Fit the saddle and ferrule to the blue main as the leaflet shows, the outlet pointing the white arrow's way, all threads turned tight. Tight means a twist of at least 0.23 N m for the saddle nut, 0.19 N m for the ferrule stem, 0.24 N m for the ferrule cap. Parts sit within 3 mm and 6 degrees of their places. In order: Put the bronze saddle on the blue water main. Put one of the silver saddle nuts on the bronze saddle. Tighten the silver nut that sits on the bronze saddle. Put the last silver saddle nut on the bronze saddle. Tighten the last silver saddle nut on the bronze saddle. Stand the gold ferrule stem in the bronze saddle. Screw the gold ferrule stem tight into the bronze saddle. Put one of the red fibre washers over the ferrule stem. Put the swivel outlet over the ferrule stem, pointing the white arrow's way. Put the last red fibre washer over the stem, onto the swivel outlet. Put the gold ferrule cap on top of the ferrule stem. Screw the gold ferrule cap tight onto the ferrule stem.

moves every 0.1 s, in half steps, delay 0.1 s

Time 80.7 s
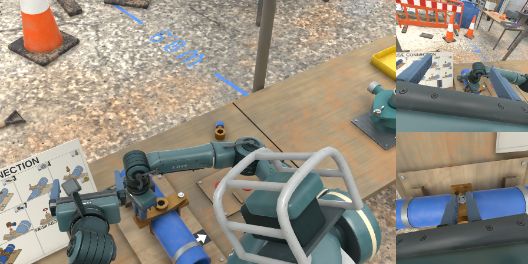C545 R464798457499600499454501589016e538750473 L446700412479530593598502521110e435739316

R498500500500612502500
R498500500498612502500
R496500502498610502500
R496500502498608500500
R498500502498610500500
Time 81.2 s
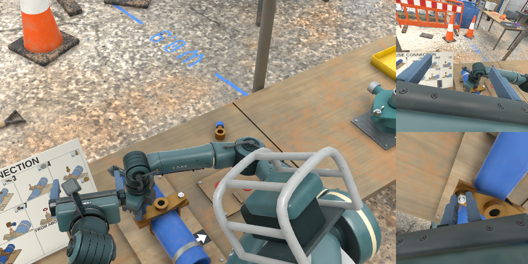C545 R464798457499600499554501584016e537750473 L446700412479530593598502521110e435739315

R498500502500610502500
R498500502500610502500
R498500504500612502500
R498500504498610500500
R498500504498602500500
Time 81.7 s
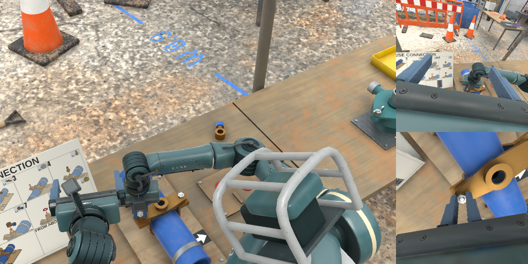C545 R464799457499600500600501496016e537750473 L446700412479530593598502521110e435739315

R498500504500566502500
hold
hold
R500500504
hold
R500500504502492500511
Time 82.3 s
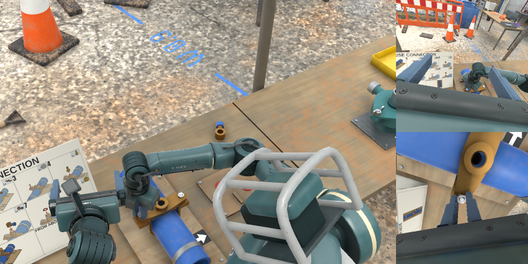C545 R464799457499600499591501458016e537750473 L446700412479530593598502521110e435739316

R500500504502454500500
R500500504502412500500
R500500504502394500500
R498500504502390500500
R498500502502390500500
